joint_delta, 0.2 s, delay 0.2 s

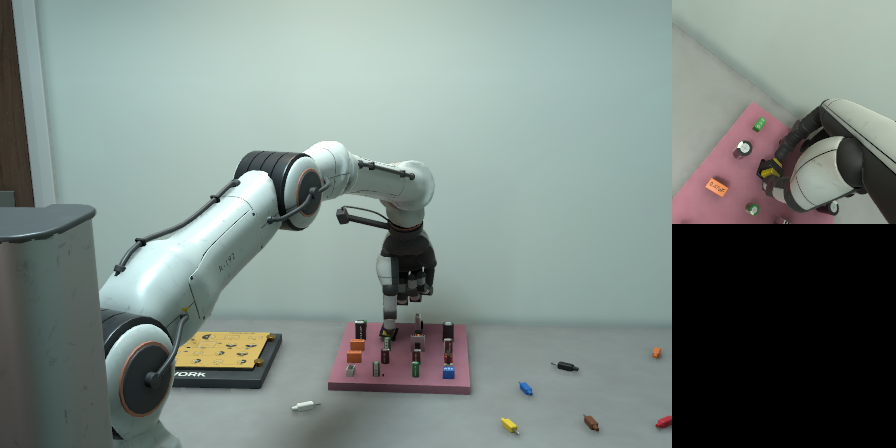R joints 21 63 41 -5 64 -45, 821 -245 52, -23 1 -97, 97 3 -23, 9, tips 29 47 177, 30 97 179, 8 57 91, -14 54 83, -30 53 77. Torso joints 487. Base. Camera -658 -344 593, 96 14 -23, 13 -99 -3

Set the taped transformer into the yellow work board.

R501495518515477499499t500500500i500500500m500500500r499500500l501500500
